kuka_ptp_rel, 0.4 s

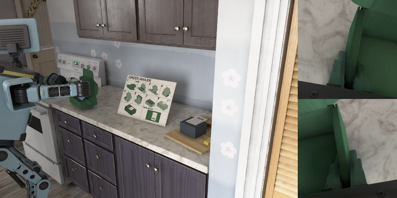R joints 111 26 -102 113 -135 81 -84, 532 -72 47, 62 -1 -78, -1 -100 1, 9. L joints 86 38 -73 119 -145 88 -107, 536 144 48, 62 -1 -78, -1 -100 1, 9. Torso joints 445. Base. Camera -259 -1856 765, 57 74 -35, 78 -62 -3

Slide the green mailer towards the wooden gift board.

R: PTP_REL {A1 0.13, A2 -0.03, A3 0.16, A4 0.14, A5 0.19, A6 0.21, A7 0.00}
R: GRIP(0.0)
L: PTP_REL {A1 0.17, A2 0.01, A3 0.11, A4 0.08, A5 0.21, A6 0.16, A7 -0.04}
L: GRIP(0.0)
